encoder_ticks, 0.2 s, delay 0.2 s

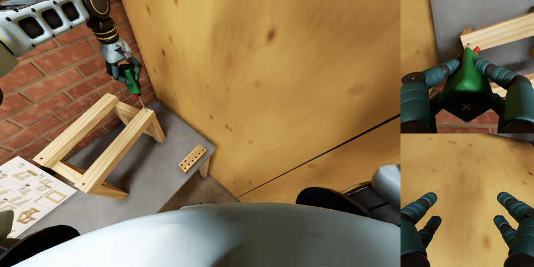R joints 158 3 -118 65 131 -105 -3, 442 -61 1558, 35 -28 -90, 64 77 1, 78, tips 19 -47 131, 19 47 131, -19 47 131, -19 -47 131. L joints 108 26 -108 61 108 -88 -18, 598 194 1257, 3 0 -100, -64 77 -2, 16, tips 21 15 128, 19 -17 129, -19 -16 129, -19 17 129. Torso joints 912. Base. Camera 119 -8 1597, 51 -7 -86, -13 -99 0
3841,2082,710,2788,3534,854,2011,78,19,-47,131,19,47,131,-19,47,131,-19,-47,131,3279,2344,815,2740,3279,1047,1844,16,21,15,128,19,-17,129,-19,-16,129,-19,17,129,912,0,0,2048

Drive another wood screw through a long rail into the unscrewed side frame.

3838,2079,709,2781,3533,853,2008,77,19,-47,131,19,47,131,-19,47,131,-19,-47,131,3276,2351,814,2750,3277,1051,1846,1,19,-19,104,19,32,82,-19,32,82,-19,-33,82,912,0,0,2048
